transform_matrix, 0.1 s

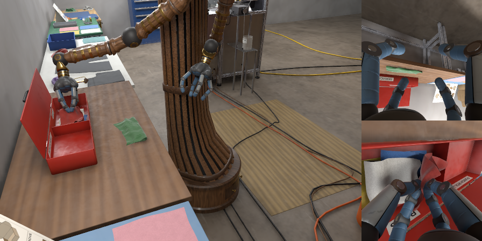R -489 -662 936, 45 -42 -79, -7 -90 44, 4, tips 0 -11 180, 12 4 181, 1 13 182, -11 -3 180. L 55 -262 959, -13 -58 -81, 81 41 -42, 99, tips 0 60 179, 59 0 179, 0 -59 179, -60 0 179. Base. Camera 654 -1505 1599, -42 75 -51, 88 47 -3
right matrix: 0.888 -0.067 0.454 -0.489 0.145 -0.898 -0.416 -0.662 0.436 0.436 -0.788 0.936; gripper: 0.004; thumb: 0.000 -0.011 0.180; index: 0.012 0.004 0.181; middle: 0.001 0.013 0.182; ring: -0.011 -0.003 0.180
left matrix: -0.569 0.813 -0.126 0.055 0.709 0.406 -0.576 -0.262 -0.417 -0.417 -0.807 0.959; gripper: 0.099; thumb: 0.000 0.060 0.179; index: 0.059 0.000 0.179; middle: 0.000 -0.059 0.179; ring: -0.060 0.000 0.179
base: 0.000 0.000 0.000

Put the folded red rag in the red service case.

right matrix: 0.889 -0.067 0.453 -0.492 0.144 -0.898 -0.416 -0.659 0.435 0.435 -0.789 0.935; gripper: 0.000; thumb: 0.000 0.004 0.171; index: -0.012 0.000 0.166; middle: 0.000 -0.013 0.167; ring: 0.010 0.000 0.167
left matrix: -0.569 0.813 -0.126 0.055 0.709 0.407 -0.576 -0.262 -0.417 -0.417 -0.807 0.959; gripper: 0.100; index: 0.060 0.000 0.179; middle: 0.000 -0.060 0.179
